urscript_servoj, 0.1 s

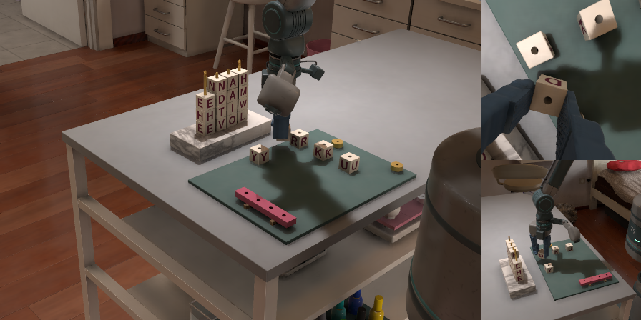R joints 1 54 97 -2 29 -52, 593 -18 59, 1 -1 -100, -80 60 -1, 29. Torso joints 220. Base. Camera -387 827 679, 70 -53 -47, -59 -81 2
servoj([0.0098, 0.9461, 1.6923, -0.0329, 0.5006, -0.9126])
rq_move(172)
set_torso([0.220])
set_base([0.000, 0.000, 0.0000])

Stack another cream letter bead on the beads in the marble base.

servoj([0.0024, 0.8546, 1.6929, -0.0171, 0.5982, -0.9519])
rq_move(183)
